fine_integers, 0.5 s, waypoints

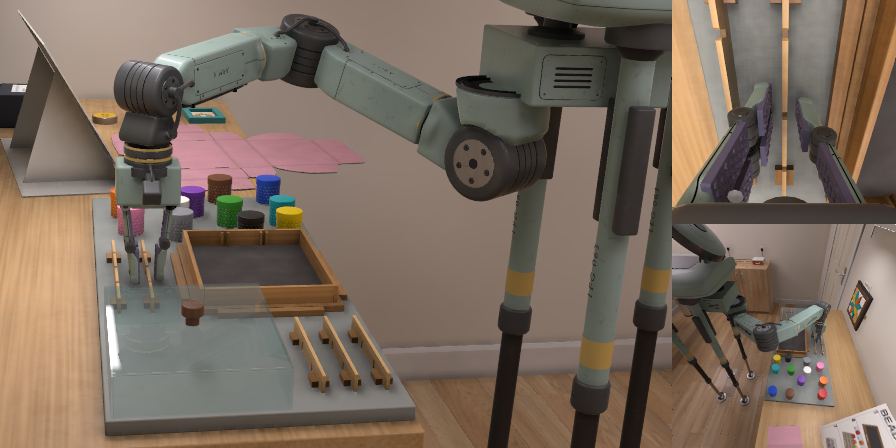R 714 -6 40, 0 0 -100, -100 1 0, 20. Base. Camera 816 1448 576, -23 -92 -30, -97 22 6
71351,-588,4042,-22136,22258,-31,2025,0,0,0

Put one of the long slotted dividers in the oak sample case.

71307,-565,4133,-22137,22245,-36,27,-5,-2,-1
